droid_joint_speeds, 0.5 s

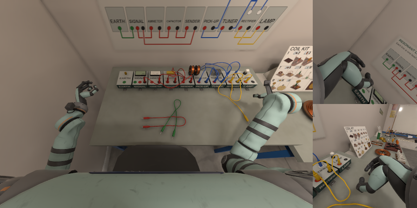R joints 11 11 39 118 22 -93 91, 421 -539 126, 63 2 -78, 7 -100 3, 12, tips 14 22 91, 14 57 92, 5 37 63. L joints -15 24 4 130 15 -23 112, 434 291 199, 76 -65 0, -65 -76 0, 11, tips 15 -23 90, 14 -57 91, 5 -37 62. Torso joints 285. Base. Head 0 55. Camera 104 0 577, 50 0 -86, 0 -100 0

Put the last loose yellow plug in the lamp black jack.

[0.06, 0.06, -0.06, 0.03, 0.11, -0.81, -0.03, 0.85, 0.000, 0.000, 0.000, 0.000, 0.000, 0.000, 0.000, 0.000, 0.000, 0.00, 0.00, 0.00, 0.00, 0.00, 0.00, 0.00, 0.86, 0.000, 0.000, 0.000, 0.000, 0.000, 0.000, 0.000, 0.000, 0.000, 0.001, 0.000, 0.000, 0.000, 0.00, 0.00]
